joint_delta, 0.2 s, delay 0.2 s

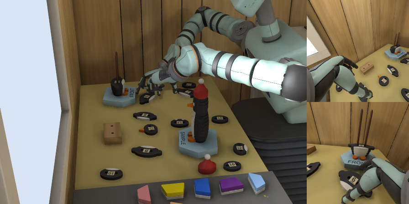R joints 69 89 -67 131 41 -47 136, 543 -203 25, 19 60 -78, 95 -31 0, 55, tips 13 -7 104, 13 85 105, 5 37 62. L joints 145 100 -111 123 119 -49 65, 521 200 222, -6 -50 -86, -99 12 0, 47, tips 13 1 105, 13 -80 106, 5 -37 62. Torso joints 100. Base. Camera 625 1424 805, -6 -89 -45, -100 8 -2

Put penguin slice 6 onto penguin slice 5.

R476482504498469474537478t500515500i500486500m500500499 L500500500500500500500499t500499500i500501500m500500500 B500500500
